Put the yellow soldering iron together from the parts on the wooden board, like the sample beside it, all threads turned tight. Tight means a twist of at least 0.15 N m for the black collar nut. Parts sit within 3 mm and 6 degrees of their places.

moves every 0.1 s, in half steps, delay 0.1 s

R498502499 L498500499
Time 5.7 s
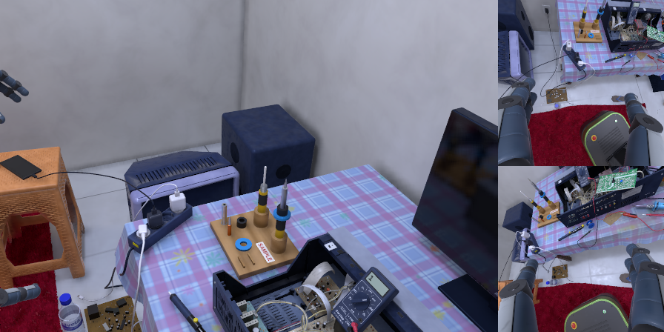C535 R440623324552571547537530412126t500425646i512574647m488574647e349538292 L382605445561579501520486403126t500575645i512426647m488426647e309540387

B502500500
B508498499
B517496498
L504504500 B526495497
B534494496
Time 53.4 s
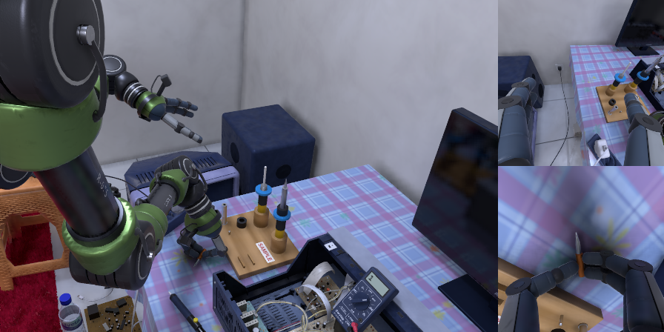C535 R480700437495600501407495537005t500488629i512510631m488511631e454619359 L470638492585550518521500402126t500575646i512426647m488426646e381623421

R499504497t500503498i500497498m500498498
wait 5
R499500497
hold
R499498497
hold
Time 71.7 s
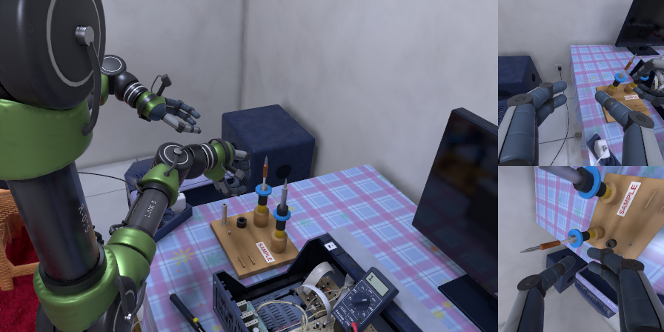C535 R503655456549576542451564441018t500483645i512517646m488517646e452623336 L470638492585550518521500402042t500530646i512471646m488471647e381623421

R496504491530514538500
R497504489530514538500
R498504490530514538500
R498504492530514538500
R498504492530514538500
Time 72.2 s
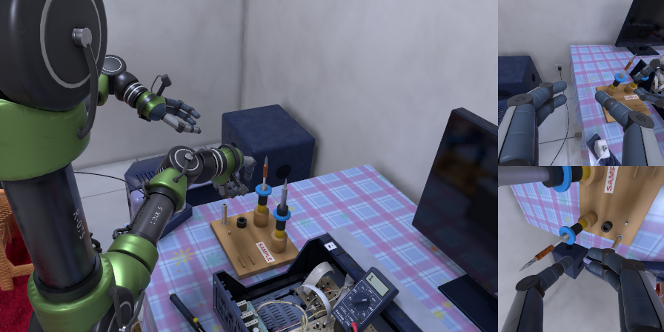C535 R502655455531577555427557461022t500480646i512519646m488519646e451623332 L470638492585550518521500402042t500530646i512471646m488471647e381623421

R496504491530514538500
R496504491530516538500
R496504491530516538500
R496504491528516537500
R496504491528516537500
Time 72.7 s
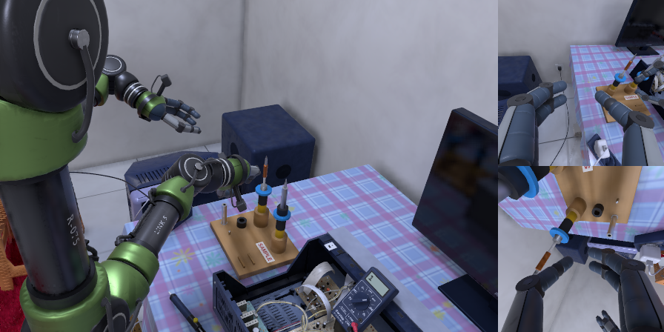C535 R501656454518572567412542478022t500480646i512519646m488519646e450623329 L470638492585550518521500402042t500530646i512471646m488471647e381623421

R498504492528516537500
R496506491530518538500
R496506491530518538500
R496506491530518538500
R495506493528516537500
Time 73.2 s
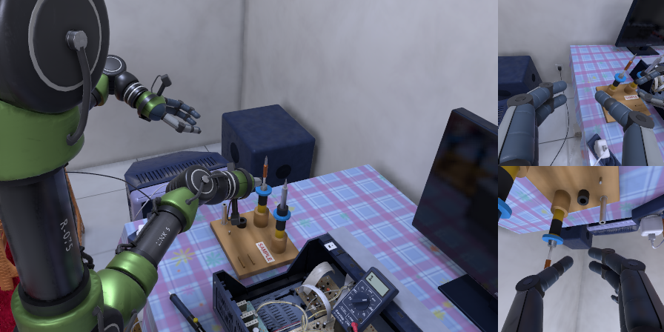C535 R501656453509561579402519496022t500480646i512519646m488519646e449623325 L470638492585550518521500402042t500530646i512471646m488471647e381623421

R495506493528518537500
R495506493528518537500
R493506492528518537500
R493506492528518537500
R493506492528520537500
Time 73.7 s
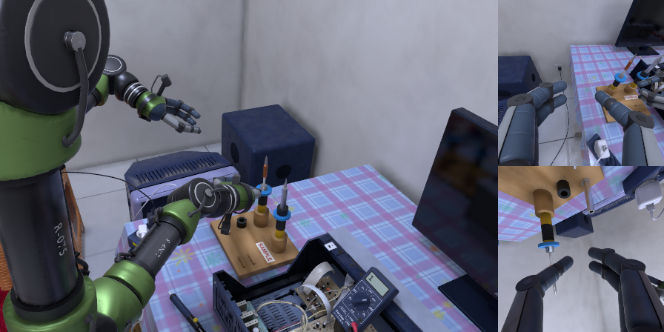C535 R500657452504544590401489510022t500480646i512519646m488519646e448623322 L470638492585550518521500402042t500530646i512471646m488471647e381623421

R495506493528520537500
R495506493526518536500
R497506494518514525500
R497504496510508515500
hold
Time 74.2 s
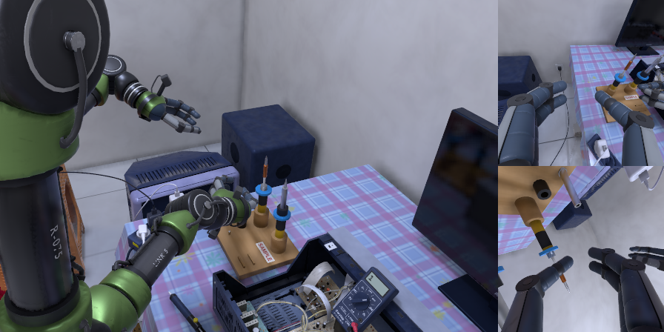C535 R499657451507530595408465518022t500480646i512519646m488519646e447622320 L470638492585550518521500402042t500530646i512471646m488471647e381623421

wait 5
R496502498
hold
hold
R498502499
hold
R498502499
hold
R497502496503502506500
R496504495513510518500
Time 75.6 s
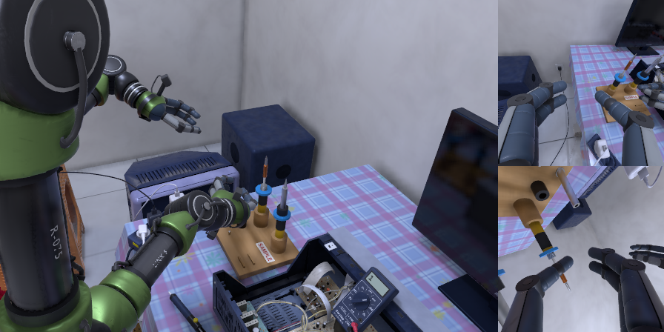C535 R499658451508529595409463518022t500480646i512519646m488519646e447622320 L470638492585550518521500402042t500530646i512471646m488471647e381623421

R494504494521516529500
R492506494525520534500
R492506494526520536500
R492506494525520538500
R492506494525522538500
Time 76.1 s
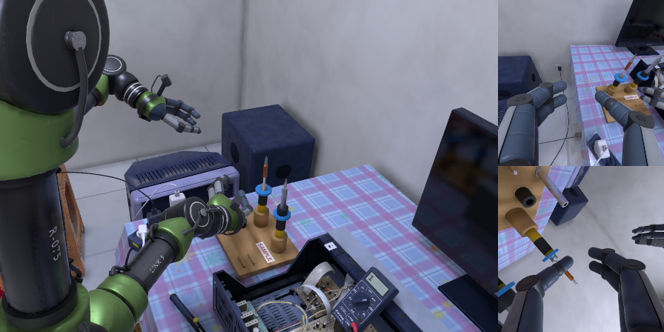C535 R498658450514517598421442521022t500480646i512519646m488519646e446622319 L470638492585550518521500402042t500530646i512471646m488471647e381623421

R492506494525522538500
R492506494525522538500
R492506494525522538500
R492506494525522538500
R492506494523522537500
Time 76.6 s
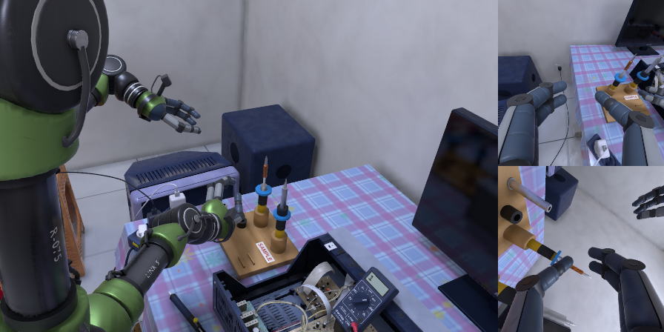C535 R497659449526505596444420520022t500480646i512519646m488519646e447622317 L470638492585550518521500402042t500530646i512471646m488471647e381623421

R492506494523522537500
R492506494523522537500
R491506495523524537500
R491504495522524539500
R491504495522524539500
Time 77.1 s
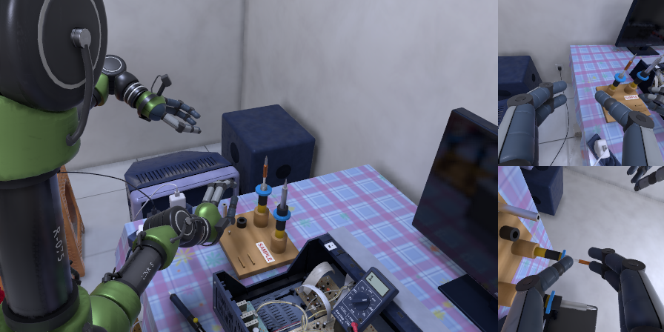C535 R497659448541499591470405512022t500480646i512519646m488519646e447622317 L470638492585550518521500402042t500530646i512471646m488471647e382623421

R491504495522522539500
R491504495522522539500
R491504495522524539500
R492504494520524540500
R491504495520524540500
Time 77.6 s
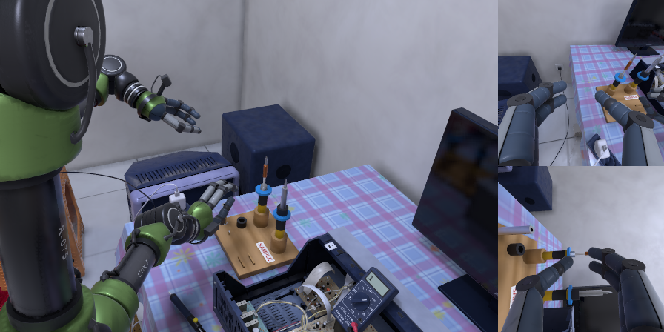C535 R496660447555498584496400501022t500480646i512519646m488519646e448622317 L470638492585550518521500402042t500530646i512471646m488471647e382623421

R492504494520524540500
R491502495520524540500
R491502495520524540500
R491502495518524539500
R491502495518524539500
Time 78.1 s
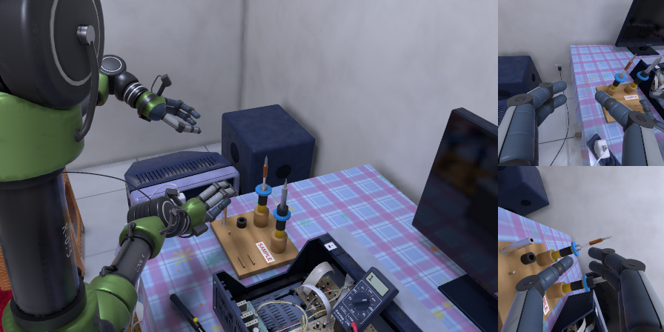C535 R495660446568505573523404486022t500480646i512519646m488519646e449622318 L470638492585550518521500402042t500530646i512471646m488471647e382623421

R491502495517524541500
R493502496517524541500
R494502494517524541500
R494502494517524541500
R494502494517524541500
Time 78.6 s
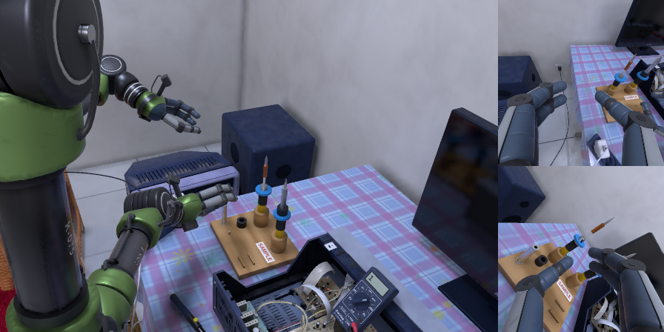C535 R494661445576518562545416469022t500480646i512519646m488519646e450622319 L470638492585550518521500402042t500530646i512471646m488471647e381623421

R493500496516524542500
R494502494514524541500
R494502494513524543500
R494502494512524542500
R494500494512524542500
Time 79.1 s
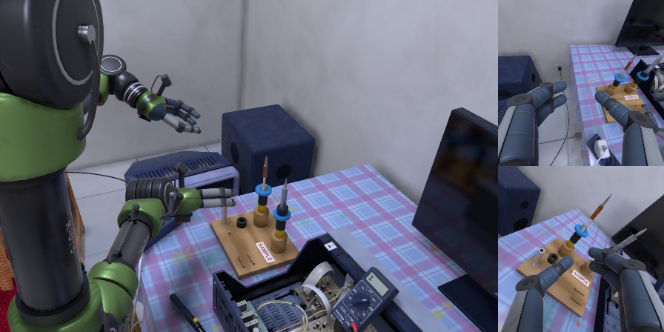C535 R493661444578537550561439450022t500480646i512519646m488519646e450622320 L470638492585550518521500402042t500530646i512471646m488471647e381623421

R494500494512524542500
R496500495513524543500
R496502495512524542500
R496500495512524542500
R496500495511522544500
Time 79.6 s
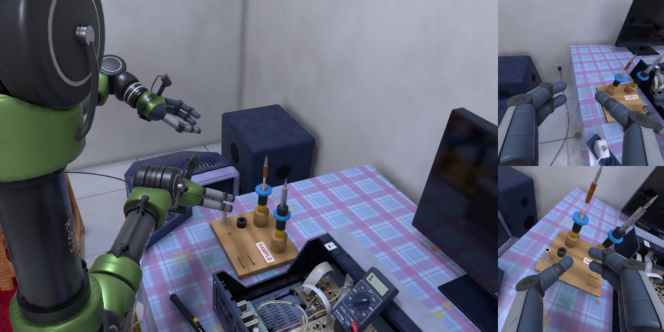C535 R492662443572556541566463435022t500480646i512519646m488519646e450623322 L470638492585550518521500402042t500530646i512471646m488471647e381623421

R497500494511522544500
R498500492508522545500
R497500494509522543500
R497502494507522542500
R497502494507518538500
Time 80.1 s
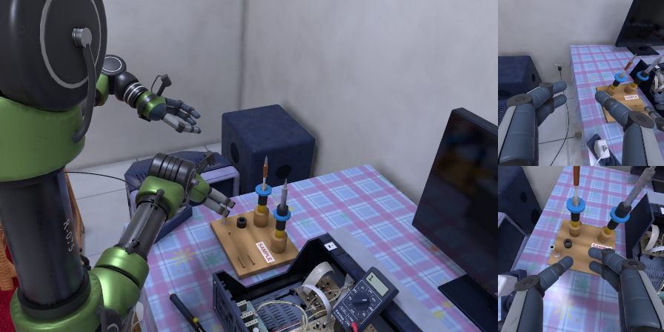C535 R491662442557574535563488423022t500480646i512519646m488519646e449623324 L470638492585550518521500402042t500530646i512471646m488471647e381623421

R497502496506514528500
R497500496504510518500
hold
hold
hold
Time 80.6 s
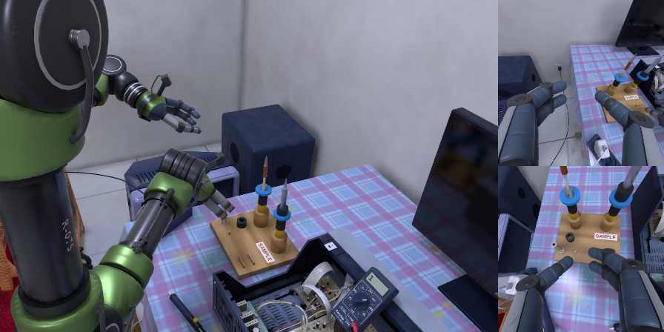C535 R491662442547582533557500418022t500480646i512519646m488519646e449623325 L470638492585550518521500402042t500530646i512471646m488471647e381623421

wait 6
R500504504498498504500
R500506509494496506500
R500510521488492514500
R502514530483490520500
R503516542478486525500
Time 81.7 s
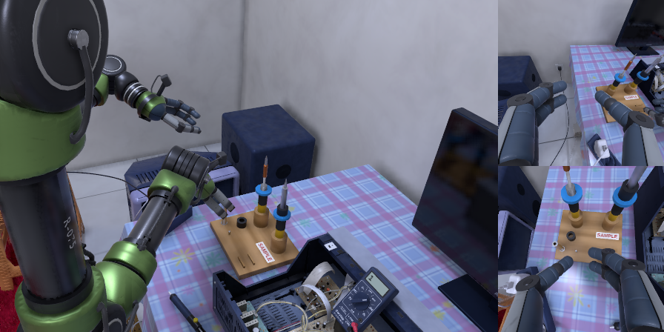C535 R491663443545583532558500419022t500480646i512519646m488519646e450623327 L470638492585550518521500402042t500530646i512471646m488471647e381623421

R503518547474484527500
R503518549473484529500
R503520549472484531500
R505520550472482531500
R503520549474482532500
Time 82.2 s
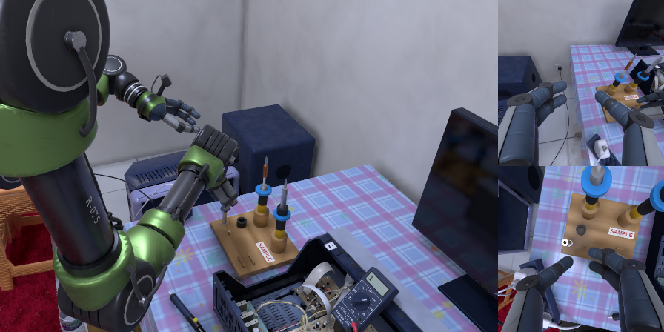C535 R491667452525595519567498426022t500480646i512519646m488519646e457622347 L470638492585550518521500402042t500530646i512471646m488471647e381623421

R504518548475484530500
R503516542476486528500
R502512535482488522500
R501508523487492516500
hold
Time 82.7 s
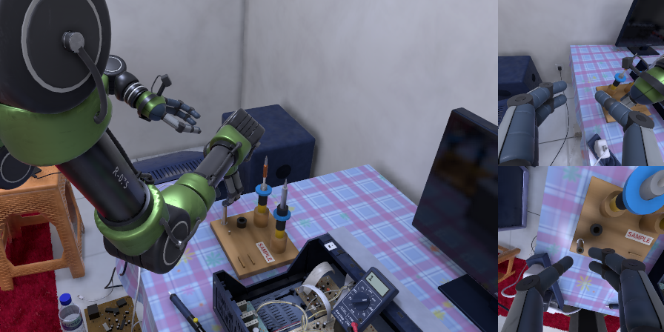C535 R491671462504600503575499434022t500480646i512519646m488519646e466615367 L470638492585550518521500402042t500530646i512471646m488471647e381623420

hold
R498500499
hold
hold
R499506497
R500512496
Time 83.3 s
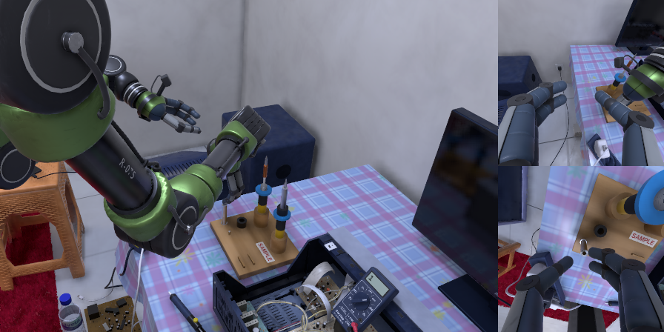C535 R491672463500600500576500435022t500480646i512519646m488519646e468612371 L470638492585550518521500402042t500530646i512471646m488471647e381623420

R500524496
R502534496497500501500
R502538496
R502536496
R500528496
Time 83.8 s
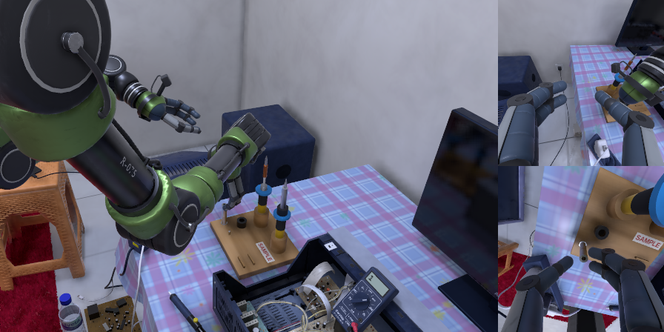C535 R492677463500600499576500435022t500480646i512519646m488519646e469612372 L470638492585550518521500402042t500530646i512471646m488471647e381623420

R499518497
hold
hold
hold
Rt500504500i500496500m500496500
Rt500505500m500495500
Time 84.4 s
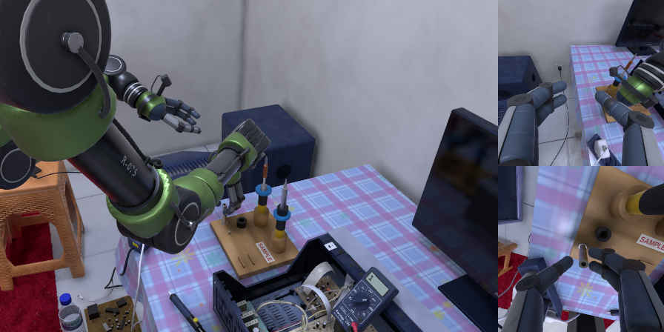C535 R492680463500600499576500435022t500480646i512519646m488519647e469612372 L470638492585550518521500402042t500530646i512471646m488471647e381623420

Rt500505500i500496500
Rt500505500i500495500m500495500
Rt500505500m500495500
Rt500505500i500495500m500495500
Rt500505500i500495500m500495500
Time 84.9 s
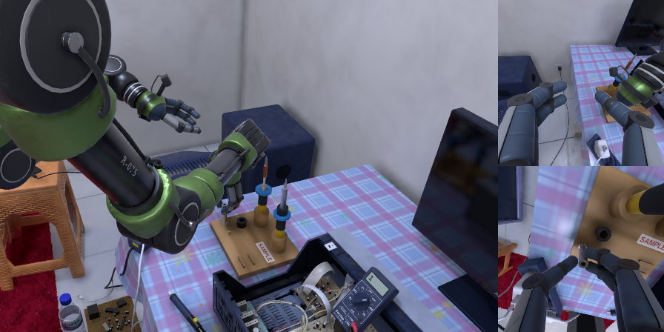C535 R492680463500600499576500435008t500488646i512513646m488512647e469612372 L470638492585550518521500402042t500530646i512471646m488471647e381623420

Rt500501500i500495500m500495500
Rt500503499i500499499m500498499
Rt500504498i500499499
Rt500506498i500497499m500498499
Ri500496499m500497499
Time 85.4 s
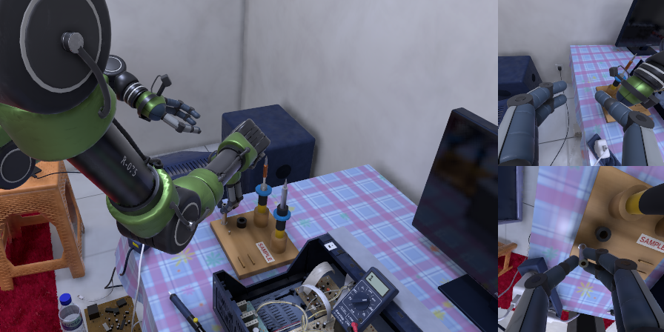C535 R492680463500600499576500435004t500490646i512511647m488509647e469612372 L470638492585550518521500402042t500530646i512471646m488471647e381623420

hold
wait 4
R500500496
hold
hold
R499496497
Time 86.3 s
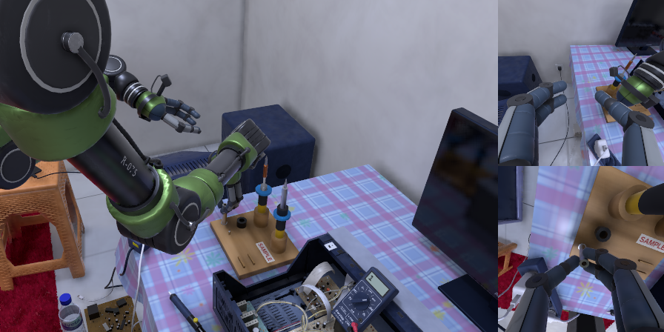C535 R492680463500600499576500435003t500490646i512511647m488509647e469612372 L470638492585550518521500402042t500530646i512471646m488471647e381623420

R499488497
R499476497
R501460498
R505438498
R510414498500502500500
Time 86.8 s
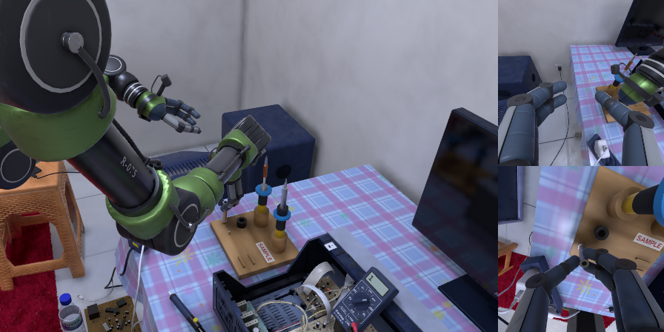C535 R492677463500600499576500435003t500490646i512511647m488509647e469612372 L470638492585550518521500402042t500530646i512471646m488471647e381623420

R514392499500504500500
R517376498500506500500
R519368499500506500500
R521366500500506500500
R521364500500506500500
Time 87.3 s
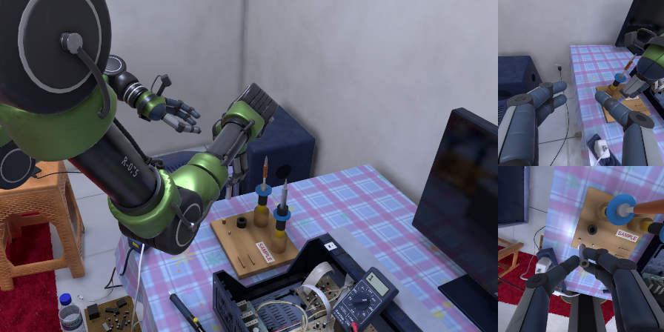C535 R494659463500600500575500434003t500490646i512511647m488509647e470611372 L470638492585550518521500402042t500530646i512471646m488471647e381623420

R522366498497506501500
R526372498497506501500
R532386499497506501500
R546414499
R561442500
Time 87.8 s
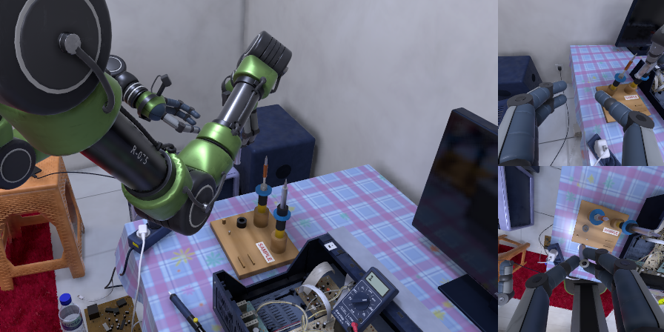C535 R500629464500600499572500430003t500490646i512511647m488509647e475606379 L470638492585550518521500402042t500530646i512471646m488471647e381623420

R572470502500502500500
R574488501
R562504499
R544510498
R523514499t500503499i500495498
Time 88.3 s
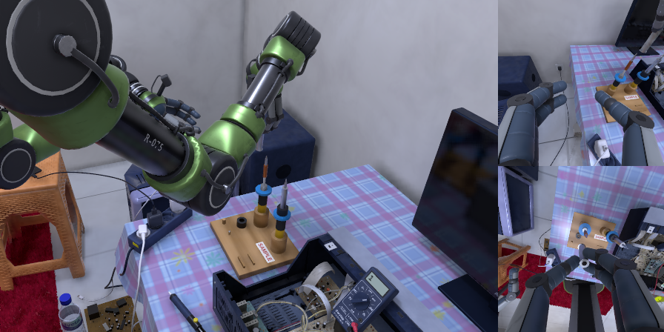C535 R513622464499600499570500429003t500490646i512511647m488509647e483600383 L470638492585550518521500402042t500530646i512471646m488471647e381623420

R510510498
R504508497
hold
hold
hold
